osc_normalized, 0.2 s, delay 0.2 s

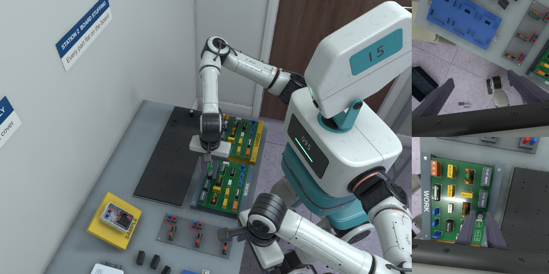R 407 -135 46, 0 0 -100, 82 -58 0, 24. L 436 251 190, 0 0 -100, 0 -100 0, 128. Base. Camera 659 508 1040, -23 -62 -75, -94 34 0

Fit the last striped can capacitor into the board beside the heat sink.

[-0.022, -0.148, 0.005, 0.005, -0.004, -0.362, 0.38, 0.000, 0.000, 0.000, 0.000, 0.000, 0.000, -1.00, 0.000, 0.000, 0.000]
